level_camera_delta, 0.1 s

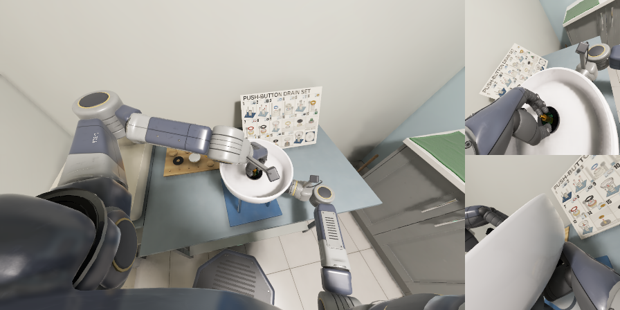R 80 523 286, -97 14 -20, -21 0 98, 15, tips 15 27 124, 16 67 125, 7 46 63, -10 43 56, -22 42 51. L 73 441 285, 0 100 -1, -65 0 -76, 21, tips 15 -29 124, 23 -64 125, 6 -65 125, -10 -41 62, -22 -39 57. Base. Head 13 52. Camera 661, 0 79 62, 100 0 0

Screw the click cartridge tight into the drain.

R500500500500500500486t502515496i501484495m500499501r500500500l500500500 L501501500500448501497t500497500i500501500m500502500r500500504l500500502
